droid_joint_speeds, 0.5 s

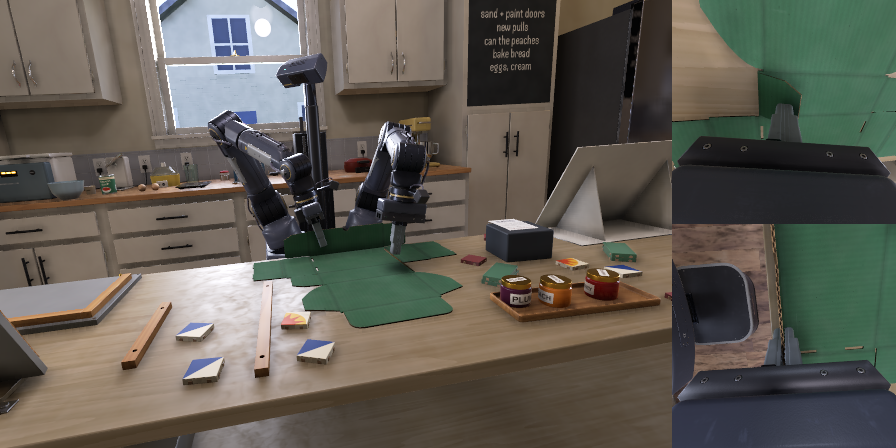R joints 1 25 26 103 -20 56 -57, 432 -68 861, 3 26 -97, 100 1 4, 3. L joints -16 51 -5 52 -6 79 13, 613 87 872, 0 -18 -98, -1 -98 18, 0. Torso joints 363. Base. Camera 1424 -220 1142, -96 19 -22, 21 98 -6

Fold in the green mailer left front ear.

[0.00, 0.00, 0.00, 0.00, 0.00, 0.00, 0.00, 1.00, 0.10, -0.53, 0.22, 0.53, -0.15, -0.02, -1.04, 0.72, 0.000, 0.000, 0.000, 0.000]
